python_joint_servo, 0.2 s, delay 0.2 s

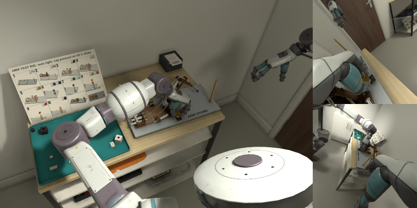R joints -22 127 52 65 149 -82 -83, 805 -449 222, 0 1 -100, 9 100 1, 119, tips 21 -14 152, 30 130 154, 6 130 155. L joints 116 39 -79 100 97 -62 -22, 741 11 63, 0 0 -100, -19 98 0, 23, tips 23 -33 154, 33 -76 153, 9 -77 153. Torso joints 291. Base. Camera -36 240 1015, 66 -9 -75, -10 -99 4
right.servo_j([-0.391, 2.218, 0.913, 1.132, 2.594, -1.434, -1.445])
right.gripper.move(0.119)
right.move_thumb(0.021, -0.014, 0.152)
right.move_index(0.030, 0.130, 0.154)
right.move_middle(0.006, 0.130, 0.155)
left.servo_j([2.026, 0.686, -1.372, 1.741, 1.687, -1.082, -0.388])
left.gripper.move(0.023)
left.move_thumb(0.023, -0.033, 0.154)
left.move_index(0.033, -0.076, 0.153)
left.move_middle(0.009, -0.077, 0.153)
torso.move(0.291)
base.move(0.000, 0.000, 0.000)

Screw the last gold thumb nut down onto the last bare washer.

left.servo_j([2.062, 0.731, -1.437, 1.923, 1.236, -1.047, 0.444])
left.gripper.move(0.022)
left.move_thumb(0.022, -0.035, 0.153)
left.move_index(0.033, -0.078, 0.153)
left.move_middle(0.009, -0.079, 0.153)
